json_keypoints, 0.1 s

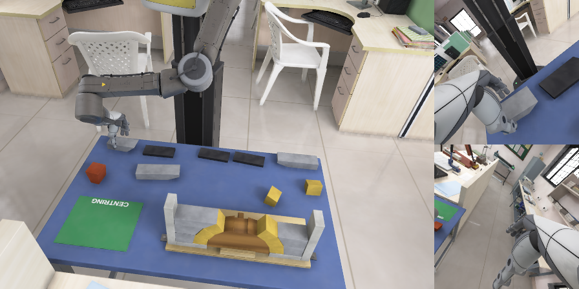R 488 -377 495, 0 0 -100, 100 0 0, 104, tips 9 -10 133, 25 112 135, 7 113 135, -11 113 131. L 458 -46 39, 0 0 -100, 98 21 0, 61, tips 12 -13 134, 25 -91 136, 7 -88 136, -11 -44 71. Base. Camera 1141 606 799, -70 -27 -66, -39 92 4
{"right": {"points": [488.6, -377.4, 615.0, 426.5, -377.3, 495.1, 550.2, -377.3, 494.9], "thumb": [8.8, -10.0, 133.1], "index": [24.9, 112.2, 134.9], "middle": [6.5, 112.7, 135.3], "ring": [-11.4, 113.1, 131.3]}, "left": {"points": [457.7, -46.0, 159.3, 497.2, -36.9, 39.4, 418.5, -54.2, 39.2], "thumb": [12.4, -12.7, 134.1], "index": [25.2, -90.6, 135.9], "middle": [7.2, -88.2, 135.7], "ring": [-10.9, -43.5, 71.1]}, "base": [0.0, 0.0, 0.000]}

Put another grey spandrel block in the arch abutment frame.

{"right": {"points": [488.8, -377.2, 615.0, 426.6, -377.2, 495.2, 550.3, -377.2, 494.8]}, "left": {"points": [457.7, -45.8, 145.3, 488.1, -38.8, 25.4, 427.9, -52.0, 25.3], "thumb": [14.4, -23.7, 134.1], "index": [25.2, -80.6, 135.9], "middle": [7.2, -77.2, 135.7], "ring": [-10.9, -43.4, 70.5]}, "base": [0.1, 0.0, 0.000]}
